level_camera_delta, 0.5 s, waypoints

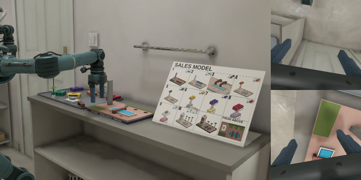R -178 334 1375, 1 100 -1, 29 0 96, 93. L -783 230 1812, 0 100 0, -74 0 68, 110. Base. Camera 1216, 0 21 98, 100 -2 0

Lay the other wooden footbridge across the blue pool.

R403511587500428501499 L500500500 B500500500
